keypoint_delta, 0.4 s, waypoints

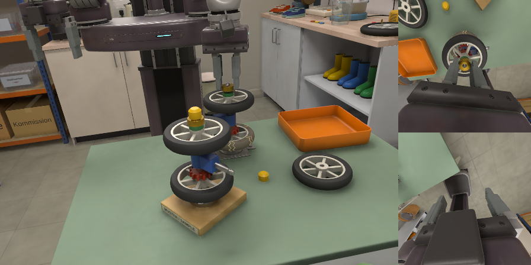R -367 133 763, 0 100 0, -99 0 13, 94. L 47 215 667, 0 100 0, -98 0 22, 28. Camera 394, -4 45 89, 100 9 0

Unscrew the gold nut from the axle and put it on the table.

R500500501500500499500500499 L500500501491500508508500492
